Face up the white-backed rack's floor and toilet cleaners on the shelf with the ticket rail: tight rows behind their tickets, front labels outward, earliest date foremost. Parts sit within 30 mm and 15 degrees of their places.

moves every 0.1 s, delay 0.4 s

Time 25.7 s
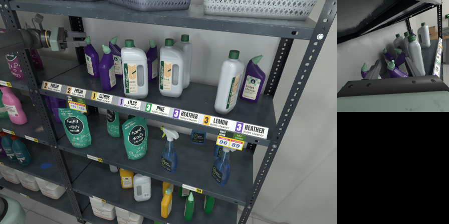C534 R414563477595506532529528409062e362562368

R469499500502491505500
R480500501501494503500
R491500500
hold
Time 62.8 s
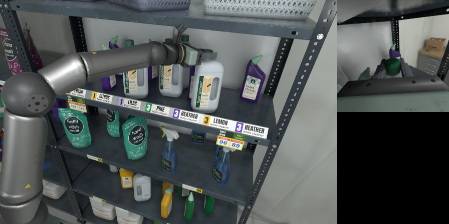C534 R545563440589510545545500411035e428563351

hold
hold
R499500499500500500522
hold
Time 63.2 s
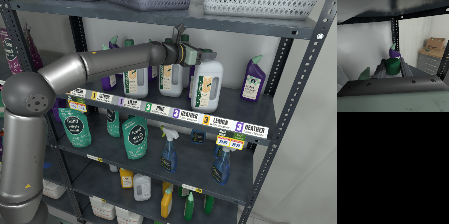C534 R545563440589510545545500411035e428563351

hold
hold
R501500501
R501497500
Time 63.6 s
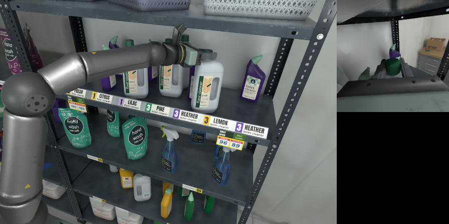C534 R545563440589510545545500411037e428563351

R497496498
R490497495
R483498493
R480499491499501500500
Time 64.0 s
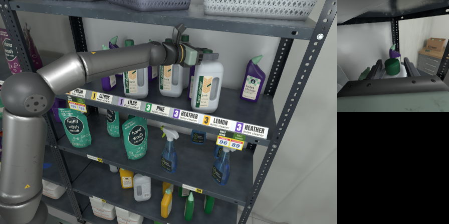C534 R545563440589510545545501411057e428563351

R484497493500499501500
R492491498501496502500
R502489503502493502500
R509489506503490500500
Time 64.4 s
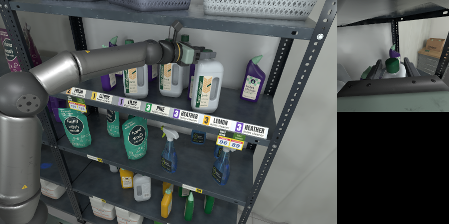C534 R541562438589510545545500411057e424562348

R511490506504489498500
R509493505505489498500
R506495503505490498500
R505496501505491497500
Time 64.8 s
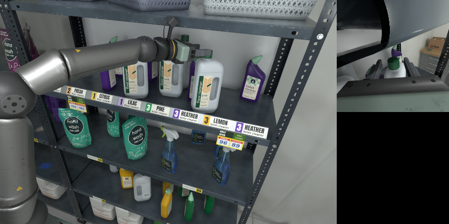C534 R537558436586511550550502413057e421561345

R504497502505492497500
R503498503505491497500
R502497503505489497500
R502495499506488497500
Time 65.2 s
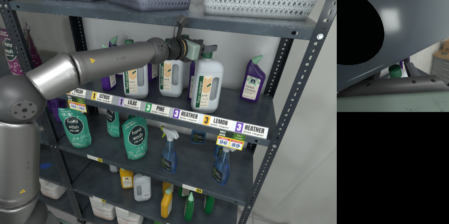C534 R541555439577505564563507423057e428562342

R501495499505490498500
R500497500504493499500
R499499501
hold
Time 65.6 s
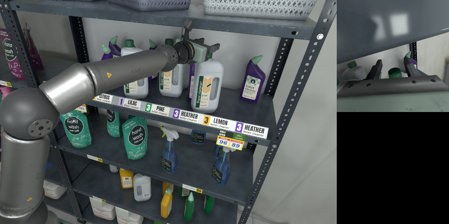C534 R542554440567497574574509433057e439565332

hold
hold
R500500500
hold
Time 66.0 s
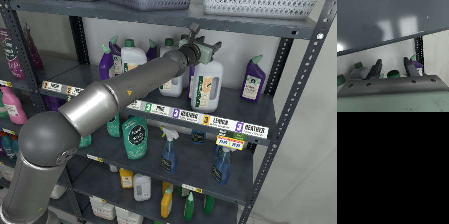C534 R543552439559491580581512442057e450571323

B500492500
B500478500
B500464500
B500458500
B500462500
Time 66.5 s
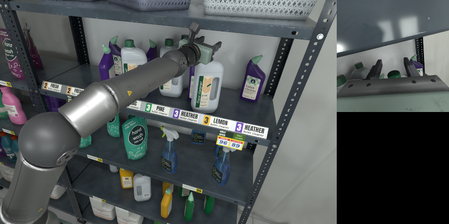C534 R542552439559491580581512442057e451571323

B500475501
hold
hold
hold
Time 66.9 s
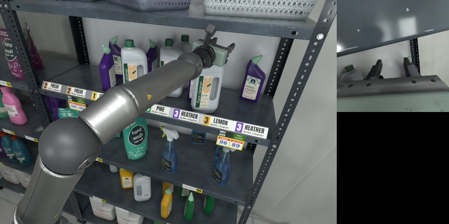C534 R556552435559491580581512442057e463571319

hold
hold
hold
R499502500501497499505
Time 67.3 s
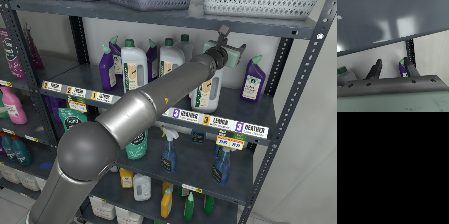C534 R561552433559491580581512442057e470571316

R497504499502493498500
R494505497503489498500
R491504495504486498500
R492502494503485498500e560566471
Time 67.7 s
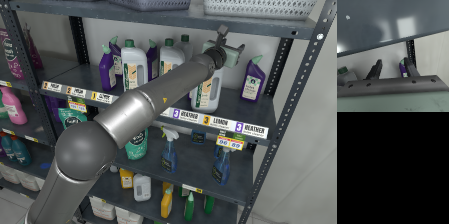C534 R561552433559491580581512442057e469571317

R492502494502484498500e556570485
R491503496501483498500e549568500
R491505496499482499500
R491506497497482499500
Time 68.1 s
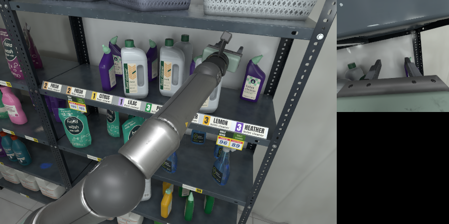C534 R558554432546486588589512456062e486585305

R490506498496482499500
R490506498495482498500
R491507498495482497500
R491507499495483497500e503499521
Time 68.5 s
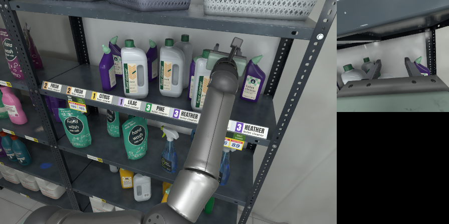C534 R555556429522485596597510479062e507613304

R490508499495483497500e499488518
R490506498495483496500e497488521
R492506498496484496500e498489525
R493505499497487496500e496490521
